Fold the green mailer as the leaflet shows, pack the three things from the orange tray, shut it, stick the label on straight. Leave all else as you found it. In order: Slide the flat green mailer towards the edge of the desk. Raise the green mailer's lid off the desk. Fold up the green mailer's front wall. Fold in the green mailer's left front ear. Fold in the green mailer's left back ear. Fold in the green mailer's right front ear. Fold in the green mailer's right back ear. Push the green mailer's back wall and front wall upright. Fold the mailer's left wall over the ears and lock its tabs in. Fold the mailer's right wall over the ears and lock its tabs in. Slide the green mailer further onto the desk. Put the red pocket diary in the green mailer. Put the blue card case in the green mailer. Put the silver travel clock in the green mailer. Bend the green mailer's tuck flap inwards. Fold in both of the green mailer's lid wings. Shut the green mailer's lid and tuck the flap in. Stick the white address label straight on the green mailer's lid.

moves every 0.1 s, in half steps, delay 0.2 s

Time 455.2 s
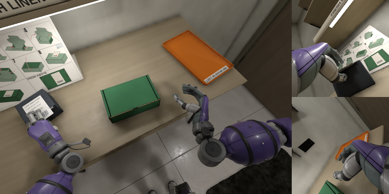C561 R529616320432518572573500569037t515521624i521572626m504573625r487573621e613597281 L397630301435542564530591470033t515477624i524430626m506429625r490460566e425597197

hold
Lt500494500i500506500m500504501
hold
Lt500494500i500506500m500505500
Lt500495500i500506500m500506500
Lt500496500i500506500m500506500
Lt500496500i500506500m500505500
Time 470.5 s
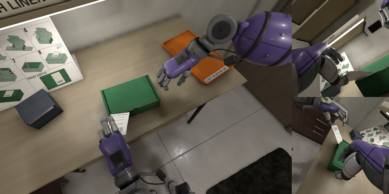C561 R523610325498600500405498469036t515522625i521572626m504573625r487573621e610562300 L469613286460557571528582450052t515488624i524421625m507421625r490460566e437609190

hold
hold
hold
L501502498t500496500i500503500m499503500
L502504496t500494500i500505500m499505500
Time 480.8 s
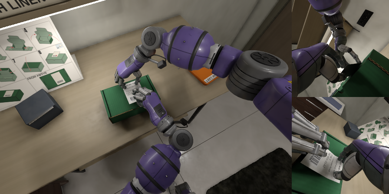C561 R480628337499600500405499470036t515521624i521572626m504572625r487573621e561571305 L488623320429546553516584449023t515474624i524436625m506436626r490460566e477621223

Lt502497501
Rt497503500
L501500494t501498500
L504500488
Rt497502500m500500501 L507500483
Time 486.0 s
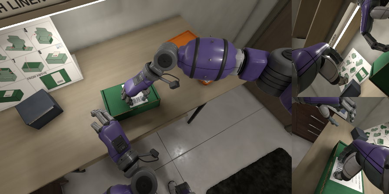C561 R488629318499600499405499470036t515521624i521572626m504572625r487573621e580571307 L459613291429546553516584449050t515485625i524421625m507421626r490460566e447616196

hold
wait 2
R504488500t500498500i500503499m500504500r500503500
R509466500t500491501i500509500m500511500r500509500
R520444504t500485500i500514500m500515500r500514500
R537438503t500485500i500514500m500514500r500514500
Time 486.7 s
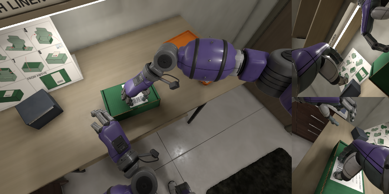C561 R488628318499600499405499470037t515521624i521573625m504573625r487574621e580571306 L459613290429546553516584448050t515485625i524421625m507421626r490460566e447616196

R557444507t500491500m500508500e555466499
R571452510t500496500
R583468514
R591478516
R593486517
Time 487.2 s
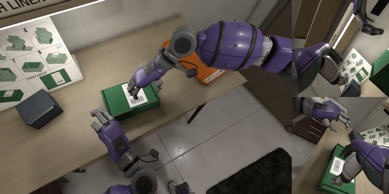C561 R499614319498600500405499470070t515504625i521589625m504589625r487590621e592563307 L459613291429546553516584449050t515485625i524421625m507421626r490460566e447616196

R596486519
R596488519e569484471
R588488517
R556492509
R520498501
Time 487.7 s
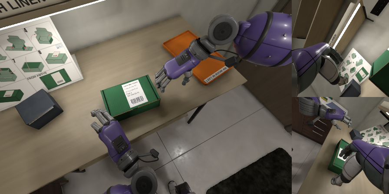C561 R523610324498600500405498470070t515504624i521589625m504590625r487590621e611561300 L459613291429546553516584449050t515485625i524421625m507421626r490460566e447616196

R502500501
hold
hold
hold
hold
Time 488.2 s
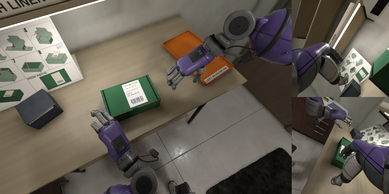C561 R531608325499600499405499470070t515504624i521589625m504590625r487590621e616559298 L459613291429546553516584449050t515485625i524421625m507421626r490460566e447616196

hold
hold
hold
hold
hold
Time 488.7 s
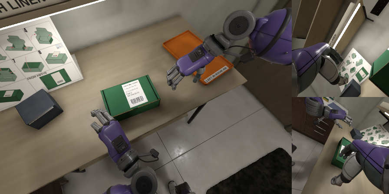C561 R531608325499600499405499470070t515504624i521589625m504590625r487590621e616559298 L459613291429546553516584449050t515485625i524421625m507421626r490460566e447616196

hold
hold
hold
hold
hold
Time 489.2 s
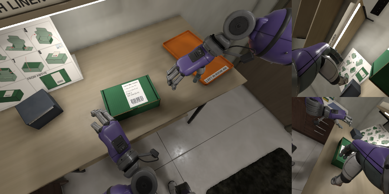C561 R531608325499600499405499470070t515504624i521589625m504590625r487590621e616559298 L459613291429546553516584449050t515485625i524421625m507421626r490460566e447616196

done
